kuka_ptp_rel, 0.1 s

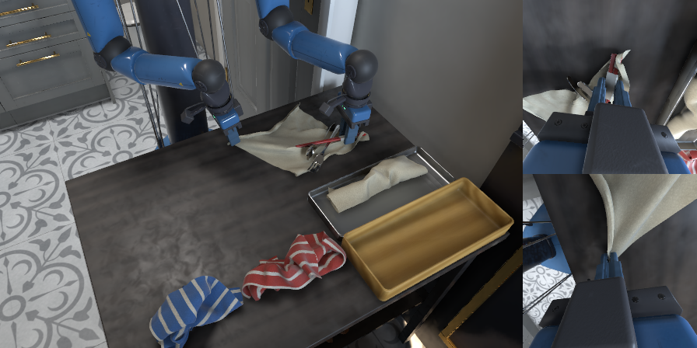R joints -31 -3 107 10 -98 -57, 368 5 24, 0 21 -98, 100 0 0, 4. L joints 9 12 91 0 -102 72, 502 285 24, 0 1 -100, 99 -16 0, 18. Torso joints 650. Base. Camera 1104 -284 790, -58 30 -76, 46 89 -1

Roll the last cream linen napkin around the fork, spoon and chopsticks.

R: GRIP(4.5)
L: GRIP(12.4)
